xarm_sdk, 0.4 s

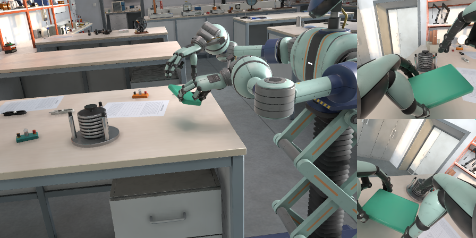R 571 -96 169, 27 20 -94, 84 44 33, 96, tips 15 -12 123, 24 105 124, 6 106 125, -10 40 66. L 550 -11 110, 51 -40 -76, -84 -44 -33, 73, tips 15 -3 125, 24 -91 125, 7 -91 125, -10 -43 56. Camera 670 1120 468, -6 -93 -36, -99 9 -7
right.set_servo_cartesian([571.2, -96.4, 168.8, 160.8, -2.9, 118.7])
right.set_gripper_position(850)
right.move_thumb(15.0, -12.3, 123.0)
right.move_index(23.8, 105.4, 124.3)
right.move_middle(6.1, 106.3, 125.3)
right.move_ring(-9.8, 40.1, 66.0)
left.set_servo_cartesian([550.3, -10.6, 110.0, -156.6, -34.0, -75.8])
left.set_gripper_position(650)
left.move_thumb(15.1, -2.7, 124.7)
left.move_index(24.2, -90.9, 125.4)
left.move_middle(6.6, -91.3, 125.1)
left.move_ring(-10.1, -42.7, 55.9)

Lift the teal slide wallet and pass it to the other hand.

right.set_servo_cartesian([577.1, -91.6, 147.0, 160.1, -4.0, 118.7])
right.move_thumb(14.9, -12.0, 123.1)
right.move_middle(5.4, 106.3, 125.3)
right.move_ring(-9.8, 40.0, 65.9)
left.set_servo_cartesian([550.3, -10.5, 110.2, -156.6, -34.1, -75.8])
left.set_gripper_position(520)
left.move_thumb(19.1, -47.6, 116.7)
left.move_index(22.5, -67.2, 123.6)
left.move_middle(4.7, -68.3, 122.1)
left.move_ring(-10.1, -42.3, 56.3)
